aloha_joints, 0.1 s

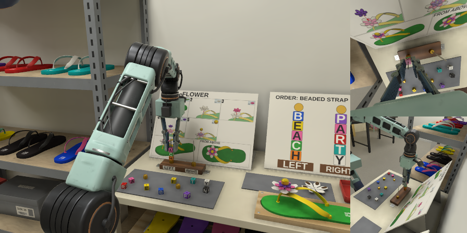R joints 0 42 24 67 -16 74 13, 614 141 87, 0 1 -100, 16 -99 -1, 21. Torso joints 271. Base. Camera -305 -390 502, 84 47 -27, 48 -88 -3
[-0.003, 0.726, 0.412, 1.174, -0.274, 1.295, 0.232, 0.15, 0.271, 0.000, 0.000, 0.000]

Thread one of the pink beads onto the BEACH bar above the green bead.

[-0.002, 0.724, 0.412, 1.178, -0.273, 1.291, 0.231, 0.19, 0.271, 0.000, 0.000, 0.000]
